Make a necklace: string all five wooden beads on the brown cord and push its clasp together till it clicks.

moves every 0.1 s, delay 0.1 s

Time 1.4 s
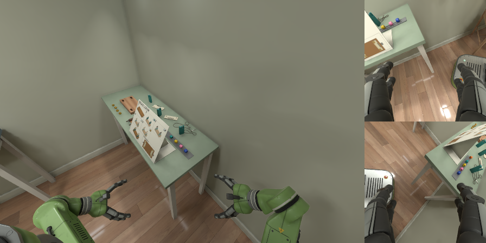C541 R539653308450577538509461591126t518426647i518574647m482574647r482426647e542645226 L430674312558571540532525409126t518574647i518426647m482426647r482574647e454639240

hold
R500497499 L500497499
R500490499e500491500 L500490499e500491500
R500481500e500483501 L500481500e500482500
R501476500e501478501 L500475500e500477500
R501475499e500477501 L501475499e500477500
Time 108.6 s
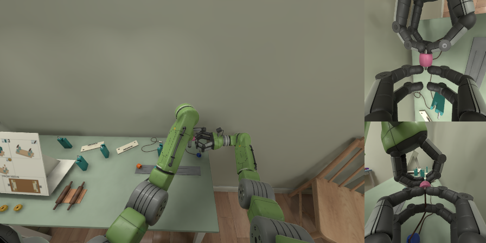C541 R515641373400504502502500600001t518492631i518509631m482505630r482495630e561626297 L504638374501593538497538407003t518509631i518490631m482490630r482510630e473616289

Lt500501500i500501500m500501500r500499500
Lt500498497i500506496m500505497r500495497
Lt500494495i500511492m500510493r500491493
Lt500491494i500513491m500513491r500487491
Li500511493m500511493r500489493
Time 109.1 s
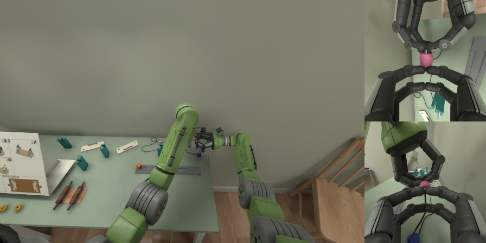C541 R515641373400504502502500600001t518492631i518509631m482505630r482495630e561626297 L504638374501593538497538407000t518508630i518493629m482494629r482506629e473616289

Lt500495498i500508496m500508496r500492496
Lt500498499i500504498m500504498r500496498
Lt500498500r500496499
Li500504498
hold
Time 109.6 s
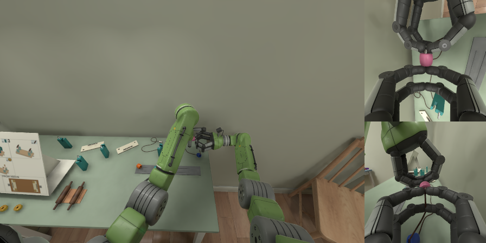C541 R515641373400504502502500600001t518492631i518509631m482505630r482495630e561626297 L504638374501593538497538407000t518507630i518493630m482494629r482506629e473616289

L499500499
hold
hold
hold
Rt501507495i500489493m500490494r500511493
Rt501502497i500495496m500497497r500503497
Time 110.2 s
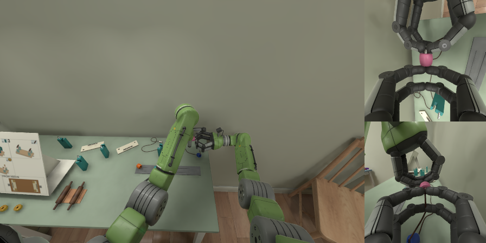C541 R515641373400504502502500600001t518492631i518509631m482505630r482495630e561626297 L504638374501593538497538407000t518507630i518493630m482494629r482506630e473616289

Rt500497499i500502499m500505500r500495500
Rt500495500i500505500m500508501r500492501
Rt500495501i500506501r500493501
Ri500504501
Rt500499500
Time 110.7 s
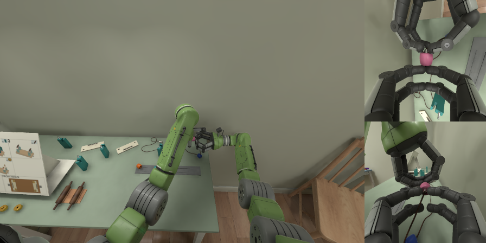C541 R515641373400504502502500600009t518487630i518512630m482511630r482489631e561626297 L504638374501593538497538407000t518507630i518493630m482494629r482506630e473617289

hold
Rt500496500i500505500m500505500r500495500 L499498499500500502500
Rt500490501i500510500m500511500r500490500 L499497499500500505500
Rm500510500 L500495499500500510500
Rt500494500r500493500 L502493498501500514500
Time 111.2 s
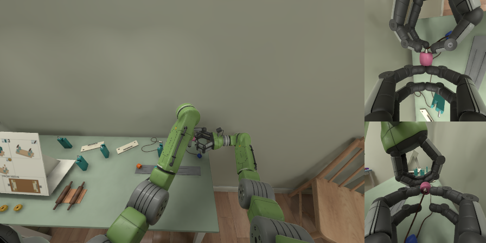C541 R515641373400504502502500600018t519483631i518517631m482517631r482483631e561626297 L503638374498593538496537407000t518507630i518493630m482494629r482506630e474616289

L503490499501500518500
L503490499501499519500
L503490498501499519500
L503491498501500519500
L504491498501500519500
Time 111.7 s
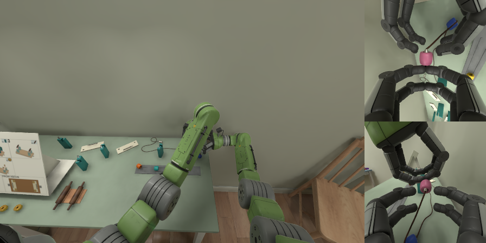C541 R515641373400504502502500600031t519477631i518523631m482523631r482476631e561626297 L504634374470587538485535408000t518507630i518493630m482494629r482506630e483610291

L504492499501500519500
L505492499501500519500
L505493498501500519500
L505493498501500518500
L505494498501501516500
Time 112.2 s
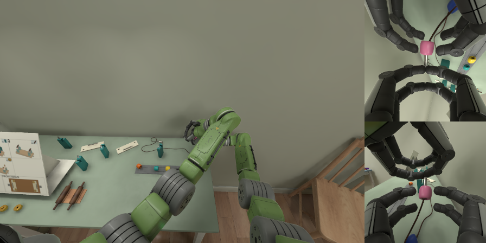C541 R515641373400504502502500600031t519477631i518523631m482524631r482476631e561626297 L506629373441571539473529408000t518507630i518493630m482494629r482506630e494604292

L504495499501501513500
L503497499500500509500i500505497
L501498499500500505500
hold
L498500498500500499500
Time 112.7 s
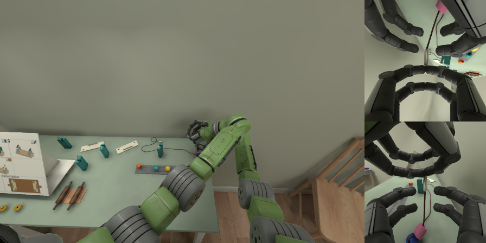C541 R515641373400504502502500600031t519477631i518523631m482524631r482476631e561626297 L508627374428557540468523408000t518507630i518493630m482494629r482506630e500601293

L497500498500500495500
L495502499500500490500
L493504499500500485500
L491505499499500483500
L492505499499500482500
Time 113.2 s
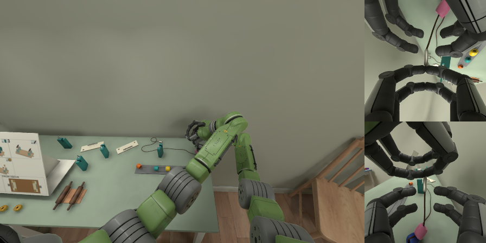C541 R515641372400504502502500600031t519477631i518523631m482524631r482476631e561626297 L507628373436565540471527408000t518507630i518493630m482494629r482506630e496603292

L493505499499500481500
L494506499499500481500
Rt500507500i500495500m500495500r500505500e500497502 L493507500500499482500e482512500
Re500501501 L493507500500499482500e490507501
Ri500495500m500495500r500505500e500501501 L495507499499500481500e481510499
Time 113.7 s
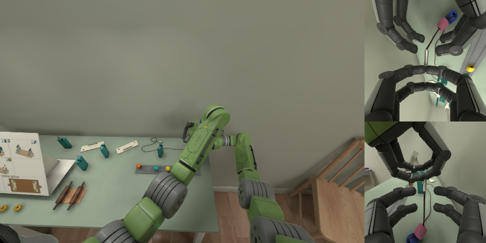C541 R515641373400504502502500600029t519478631i518523631m482523631r482477631e561625297 L504632374461583539481534408000t518507630i518493630m482494629r482506630e486609291

Ri500495500m500495500r500505500 L495507498499500481500
Rt500501500i500496500m500496500r500504500 L495506498500499482500
Rt500501500 L496505498500499484500
Rt500499499i500498499m500498499r500503499 L498504498499499487500
Rt500503498i500493497m500493497r500507497 L498503499499500491500
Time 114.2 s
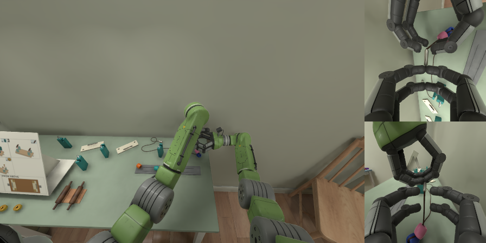C541 R515641373400504502502500600016t519484631i518516631m482516631r482484631e561626297 L504636373489592538494538408000t518507630i518493630m482494629r482506630e476614289

Rt500500499i500499499m500498499r500502499 L499501499500500495500
Rt500504499i500494498m500494498r500506498 L499500499500500498500
Rt500500502i500503502m500503502r500497502
hold
Rt500499501
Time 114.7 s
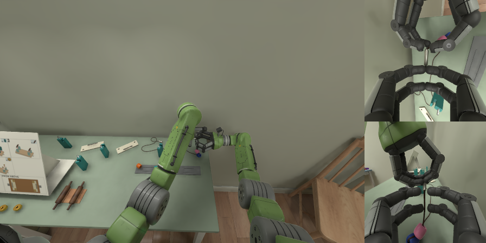C541 R515641373400504502502500600009t519486629i518511629m482511629r482489629e561626297 L503637373498593538497537407000t518507630i518493630m482494629r482506630e474615289

hold
Rr500499500
Rt500504500i500497500m500496500r500504500
Rt500506500i500495500m500495500r500505500
Rt500505500i500495500m500495500r500505500
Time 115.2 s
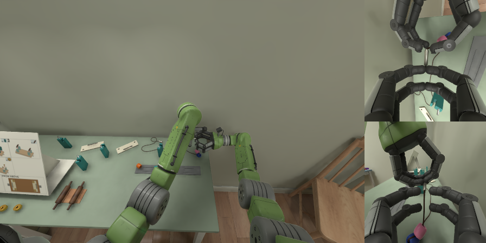C541 R515641373400504502502500600012t519486630i518514631m482514631r482486631e561626297 L503637373498593537497537407000t518507630i518493630m482494629r482506630e474615289

Rt500504500i500495500m500495500r500505500
Rt500503500i500495500m500495500r500505500
Rt500503500i500495500m500495500r500505500
Rt500498500i500500499m500494500r500506500 Lt500497498i500507496m500505497r500494497
Ri500500499m500494499r500506499
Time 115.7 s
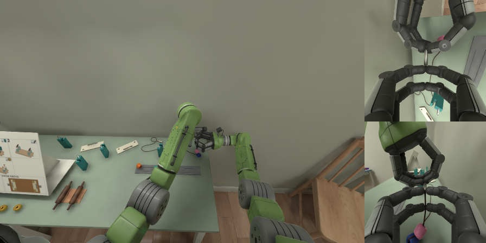C541 R515641373400504502502500600001t519492631i518509632m482508632r482492632e561626297 L503637373498593537497537407000t518507630i518493630m482494629r482506630e474615289

Rm500493499r500507499
Rt500503498i500496498m500495496r500505496
Rt500506497i500492496m500492493r500508493
Rm500492493r500508493
Rm500492494r500509494
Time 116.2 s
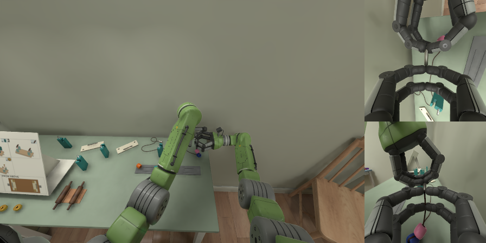C541 R515641373400504502502500600001t519491630i518508630m482506632r482494632e561626297 L504637373498593537497537407000t518507630i518494630m482494629r482506630e474615289

Rt500506497i500491495m500491495
Rr500510495
Rt500507496i500490494m500490494r500510494
Ri500489493m500489493r500511493
hold
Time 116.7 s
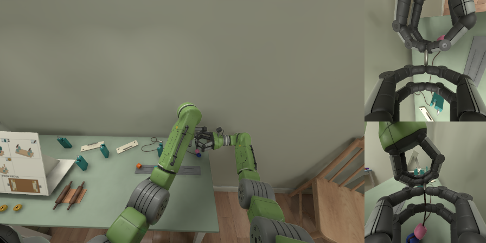C541 R515641373400504502502500600001t519491631i518508631m482506631r482495631e561626297 L503637373498593537497537407000t518507630i518494630m482494629r482506630e474615289

Rt500508495i500487492m500488492r500512492
hold
hold
hold
Lt500497499i500505497m500504498r500496498
Lt500499499i500501499m500501499r500499499
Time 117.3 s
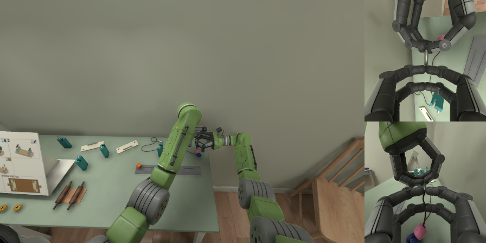C541 R515641373400504502502500600001t519491631i518508631m482505630r482495631e561626297 L503637373498593537497537407000t518507630i518494630m482494629r482506630e474615289

Lt500501500i500499500m500499500r500501500
Lt500502500i500498500m500499500
Lt500503500i500498500m500498500r500502500
Lt500504500i500496500m500497500r500504500
Lt500509500i500491500m500491500r500509500
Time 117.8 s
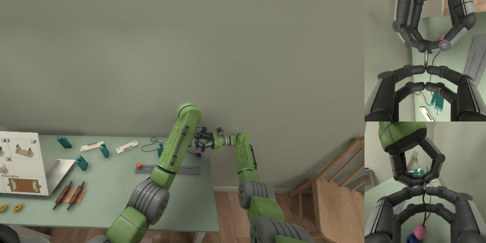C541 R515641373400504502502500600001t519491631i518508631m482505630r482495631e561626297 L504637373498593537497537407002t518510630i518492630m482492630r482508630e474615289

Lt500513501i500486500m500486500r500514500
hold
hold
Lt500502499
Lt500500499
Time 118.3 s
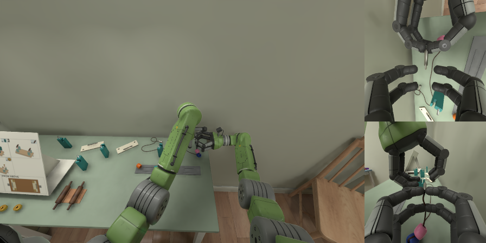C541 R515641373400504502502500600001t519491631i518508631m482505630r482495631e561626297 L503637373498593537497537407029t518523631i518478630m482478630r482522630e474615289

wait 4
L498498498
L492493496500500499500
L487489493499500498500
L486491488496502493500
R498499499 L487497485493503488500
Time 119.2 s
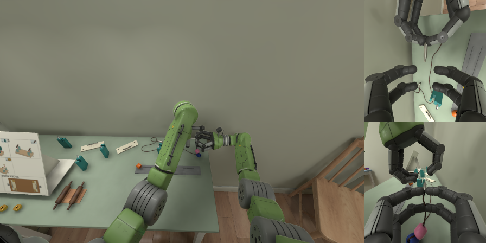C541 R515641372400504502502500600001t519491631i518508631m482505630r482495631e561626297 L500634371500593536498536407029t518523630i518477630m482478630r482522630e472614288

R495499499 L487502483492504485500
R492499499 L488507482491505484500
R490499499 L488511480490505484500
R490498499 L488514480490504484500
R491498498 L487517479491504484500
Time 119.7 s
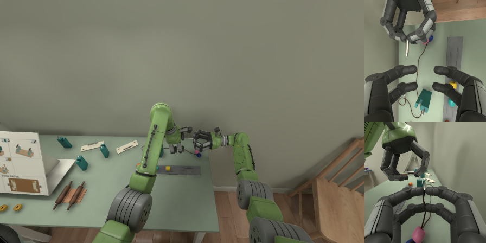C541 R512641373400504501501500600001t519491631i518508631m482505630r482495631e560626297 L495637362528594521498522402029t518523630i518477630m482478630r482522630e461615283

R492499499e498499500 L487520478491505484500e481513489
R495499499 L486522477490505484500
L486523477490504484500
L487522477491504485500
L488520479493504487500
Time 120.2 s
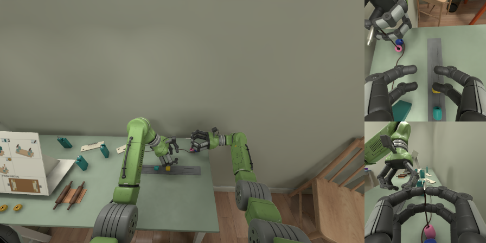C541 R510641373400504501502500600001t519491631i518508631m482505630r482495631e559626296 L489648350556583502495506400029t518523630i518477630m482478630r482522630e452621276

L491515484495503491500
L494509489496502494500
L497503495
L499501498
hold
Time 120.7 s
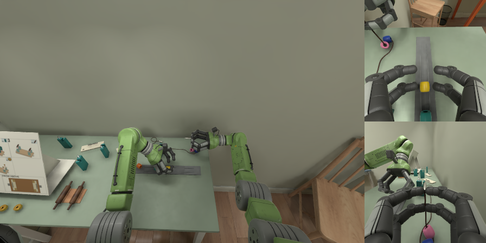C541 R510641373400504502502500600001t519491631i518508631m482505630r482495631e559626296 L486654344566575494491500400029t518523630i518477630m482478630r482522630e448624272

hold
L500500499500499500500
L499505499500498500500
L499510499500497500500
L500512499500497500500
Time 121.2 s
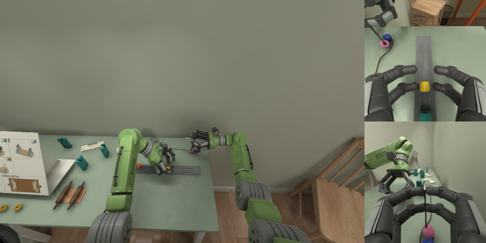C541 R510641373400504502502500600001t519491631i518508631m482505630r482495631e559626296 L486655344566575495493500400029t518523630i518477630m482478630r482522630e448624271

L500512499500498500500
L500510500
L500509500
L499505499
hold
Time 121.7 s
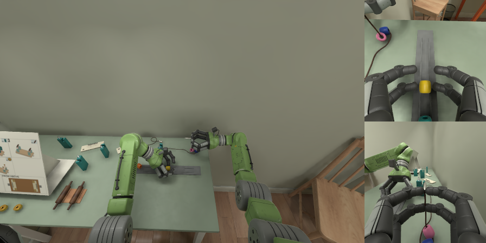C541 R510641373400504502502500600001t519491631i518508631m482505630r482495631e559626296 L486661344566575497496500400029t518523630i518477630m482478630r482522630e448627270

hold
hold
Lt500494500i500505500m500504500r500496500
hold
Li500505500r500496500
Lt500498500i500504500m500504500r500496500
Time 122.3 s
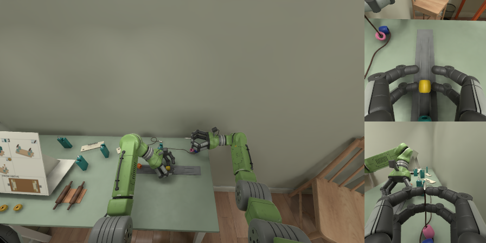C541 R510641373400504502502500600001t519491631i518508631m482505630r482495631e559626296 L486661344566575497496500400021t518518630i518481630m482481630r482519630e448628270

Lt500502500i500502499m500501500r500499500
Lt500500499i500504498m500504498r500496498
Lt500497498i500507496m500508496r500492496
Lt500495497i500508496m500510495r500491495
hold
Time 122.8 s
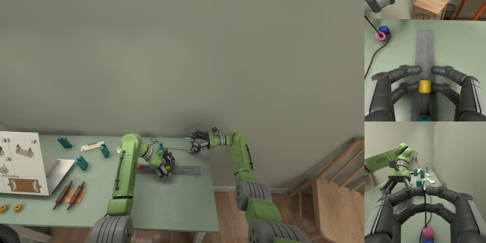C541 R510641373400504502502500600001t519491631i518508631m482505630r482495631e559626296 L486661344566575497496500400013t518516629i518487628m482482630r482518630e448628270

hold
Li500501500
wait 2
L501491499t500503504i500493505m500503501r500498501
L503483501i500493504r500497501
L510477507500499501500m500503501r500498502
